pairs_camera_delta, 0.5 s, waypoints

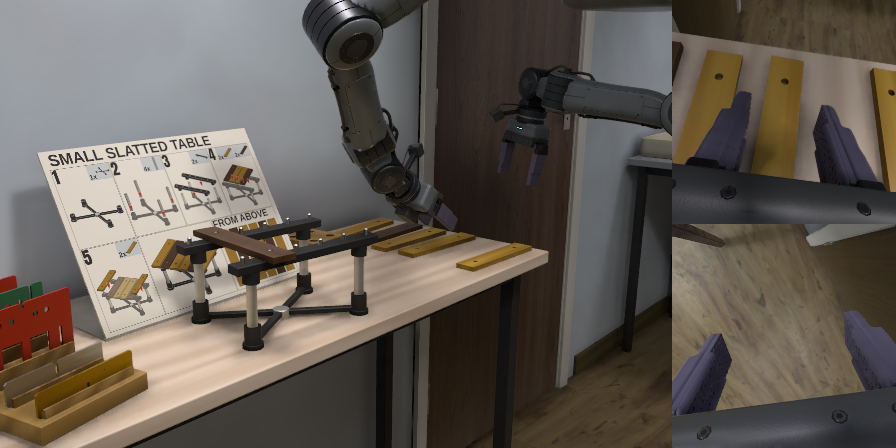R 421 -115 1739, -15 95 28, -44 -32 84, 94. L 209 -9 1535, 59 44 68, 69 17 -71, 53. Base. Camera 415, 0 -97 -24

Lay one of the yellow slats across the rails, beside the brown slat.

R: position x=+0 y=+0 z=+0 | L: position x=+0 y=+16 z=+4 rotation rx=+0.0 ry=-0.1 rz=+0.0
